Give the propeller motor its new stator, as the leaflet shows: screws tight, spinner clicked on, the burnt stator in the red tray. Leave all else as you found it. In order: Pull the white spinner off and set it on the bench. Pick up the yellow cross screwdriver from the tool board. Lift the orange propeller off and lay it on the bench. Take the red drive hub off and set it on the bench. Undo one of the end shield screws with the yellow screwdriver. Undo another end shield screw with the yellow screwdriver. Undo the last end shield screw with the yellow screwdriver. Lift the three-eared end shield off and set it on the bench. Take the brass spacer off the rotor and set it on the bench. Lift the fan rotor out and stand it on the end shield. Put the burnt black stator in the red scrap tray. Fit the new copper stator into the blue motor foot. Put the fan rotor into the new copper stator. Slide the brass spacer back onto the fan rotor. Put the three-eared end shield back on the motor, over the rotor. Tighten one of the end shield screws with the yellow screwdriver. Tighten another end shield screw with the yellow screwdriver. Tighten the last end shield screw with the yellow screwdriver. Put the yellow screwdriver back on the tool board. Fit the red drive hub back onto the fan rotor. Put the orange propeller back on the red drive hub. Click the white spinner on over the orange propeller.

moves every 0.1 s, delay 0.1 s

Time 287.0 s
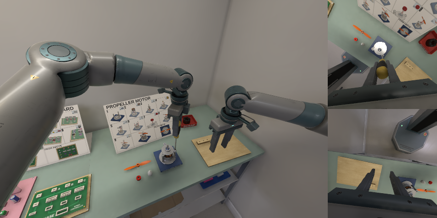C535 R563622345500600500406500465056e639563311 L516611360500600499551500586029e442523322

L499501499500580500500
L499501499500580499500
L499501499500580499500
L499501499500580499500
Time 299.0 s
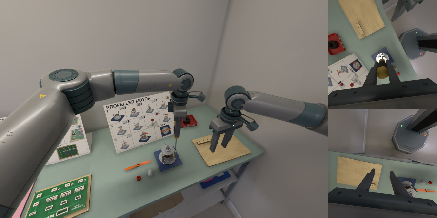C535 R563622345500600500406500465056e640563311 L516612360499600500495500400029e439538325

hold
hold
R497481499500487507500 L499499498501502499500
R494464499501474515500 L499497498501500499500
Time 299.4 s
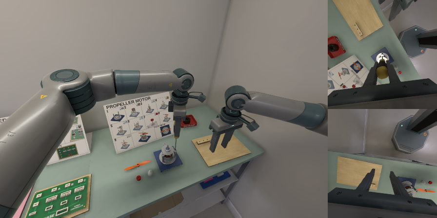C535 R563622345500600500406500465056e639563311 L516612361499600500492500400029e439538325

R489452498502463521500 L499495499500498499500e500496499
R483451497504459523500 L500491499501497499500
R473457497507459524500 L501480499501502497500
R464464497510459525500 L500470498503511493500
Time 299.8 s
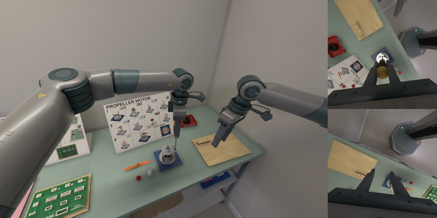C535 R560610345482598499425485436056e644560304 L516611360499600500494500400029e439536325

R453473497513460525500 L495468494507524488500
R446480496515461526500 L490472489512535484500
R440485495516462526500 L482483481516542481500
R437488494517463527500 L475494473520545481500
